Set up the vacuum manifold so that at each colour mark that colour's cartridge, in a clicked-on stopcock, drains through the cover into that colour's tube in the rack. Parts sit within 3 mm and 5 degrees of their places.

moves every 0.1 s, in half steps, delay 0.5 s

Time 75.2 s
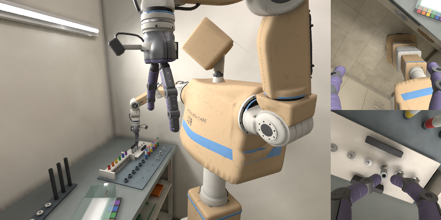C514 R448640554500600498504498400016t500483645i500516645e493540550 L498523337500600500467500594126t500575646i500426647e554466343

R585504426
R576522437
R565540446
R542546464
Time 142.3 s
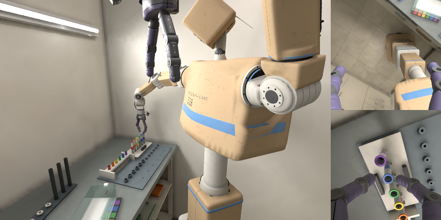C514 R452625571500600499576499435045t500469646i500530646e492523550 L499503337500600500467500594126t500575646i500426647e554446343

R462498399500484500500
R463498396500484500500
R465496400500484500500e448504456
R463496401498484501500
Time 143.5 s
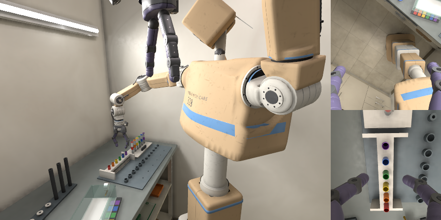C514 R428626508500600500592500462054t500465646i500535646e470526530 L498503337500600500467500594126t500575646i500426647e554446343

hold
hold
R502508499
R502522499
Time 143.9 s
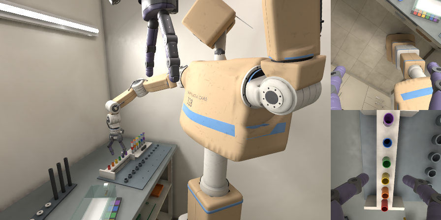C514 R425635500501600500594499466054t500465646i500535646e465532519 L498503337500600500467500594126t500575646i500426647e554446343

R504534499
R504538499t500504500i500495500
R504532500
R504520500t500504500
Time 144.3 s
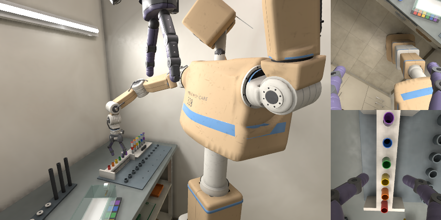C514 R425636500500600500594500466054t500465646i500535646e465534518 L498503337500600500467500594126t500575646i500426647e554446343

R502508499t500504500i500495500
R504500499t500504500
Rt500504500i500496500
Rt500504500i500496500
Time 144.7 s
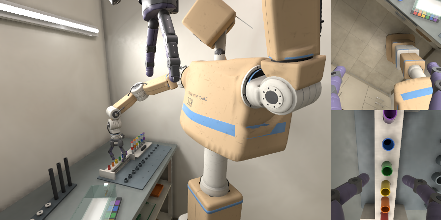C514 R425645500501600500594499466048t500467646i500532646e464539514 L498503337500600500467500594126t500575646i500426647e554446343

Rt500504500i500496500
Rt500507498i500490497
Rt500521492i500468487
Rt500534483i500452471
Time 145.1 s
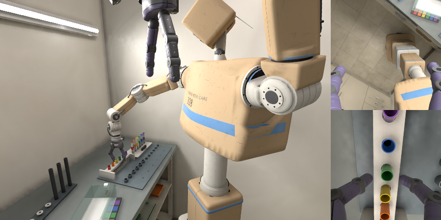C514 R425646500500600500594500466039t500472646i500527646e464540513 L498503337500600500467500594126t500575646i500426647e554446343

Rt500537480i500449466
R504492499t500538480i500448466
R504484499
R502472499t500537481
R504452499
R504434499
R504416499
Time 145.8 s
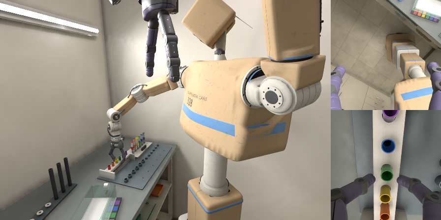C514 R425646500500600500594500466033t500476645i500525646e465540513 L498503337500600500467500594126t500575646i500426647e554446343

R505408491
R517424461500504500500
R528452429500510500500e489480489
R534478411499514498500e481496469
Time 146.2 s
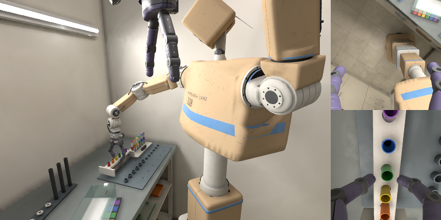C514 R425639500500600500594500466033t500476645i500525646e465537516 L498503337500600500467500594126t500575646i500426647e554446343

R536490406499516498500e480506461
R536496411500514500500e481510458
R532496423500512500500
R526496440499508498500
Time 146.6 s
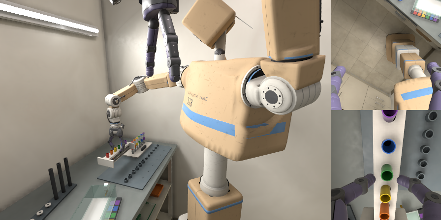C514 R427623495499600500593501464033t500476645i500525646e466527522 L498502337500600500467500594126t500575646i500426647e554446343

R518496458499504498500
R511496478
hold
hold
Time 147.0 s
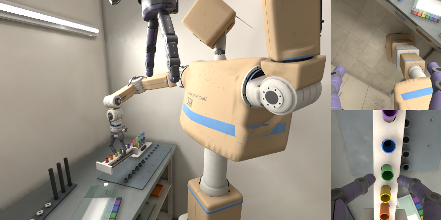C514 R434622476499600501589501454033t500476645i500525646e462528516 L498503337500600500467500594126t500575646i500426647e554446343

R504496500
hold
hold
R502494499 L506504498e496506500
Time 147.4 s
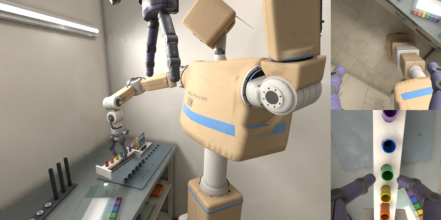C514 R437622469500600500587500451033t500476645i500525646e460529510 L498503337500600500467500594126t500575646i500426647e554446344

Re498504501 L504512499e496514500
Re498508501 L504520499e494524500
R504494499e497512503 L506526498e493532503
Re497516503 L506532498e493536503
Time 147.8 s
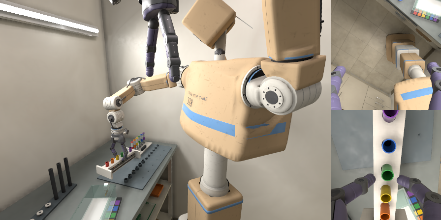C514 R437622469500600500587500451033t500476645i500525646e460529510 L498503337500600500467500594126t500575646i500426647e554446344

Re499516503 L504534499e495538504
Re498518501 L504536499e494540502
Re498518501 L506534498e494538502
Re498516501 L504532499e494534502
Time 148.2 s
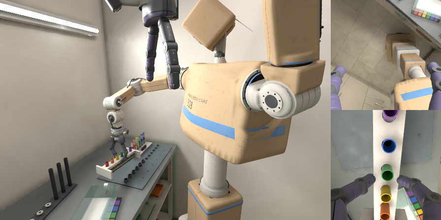C514 R437622469500600500587500451033t500476645i500525646e460531511 L498507337500600500467500594126t500575646i500426647e554450343

R502496499e497512499 L504524499e494526502
Re499508498 L504516500e494520500
Le492512501
L506502498
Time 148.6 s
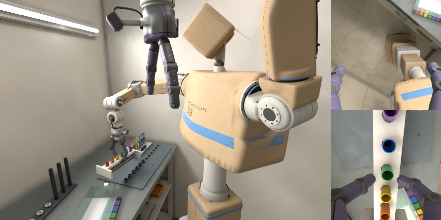C514 R437622469500600500587500451033t500476645i500525646e460534512 L498514337500600500467500594126t500575646i500426647e554456343

hold
hold
L504498499
hold
